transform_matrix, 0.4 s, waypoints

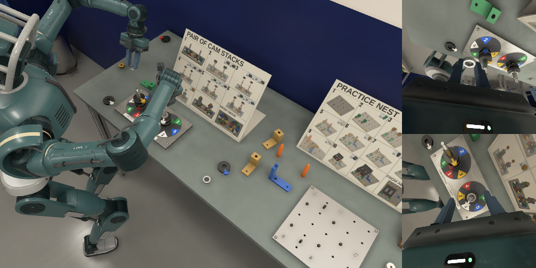R 471 -29 160, -11 42 -90, 97 25 0, 67. L 403 209 166, -33 -28 -90, 66 -75 -1, 27. Base. Camera 356 -829 1038, 19 56 -81, 95 -32 0
right matrix: -0.221 0.969 -0.109 0.471 0.871 0.247 0.425 -0.029 0.438 -0.001 -0.899 0.160; gripper: 0.067
left matrix: 0.674 0.662 -0.328 0.403 0.600 -0.749 -0.282 0.209 -0.432 -0.007 -0.902 0.166; gripper: 0.027
base: 0.000 0.000 0.000

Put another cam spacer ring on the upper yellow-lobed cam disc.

right matrix: -0.221 0.969 -0.109 0.471 0.871 0.246 0.425 -0.029 0.439 -0.001 -0.898 0.160
left matrix: 0.785 0.488 -0.380 0.396 0.439 -0.873 -0.213 0.110 -0.436 0.000 -0.900 0.156; gripper: 0.018
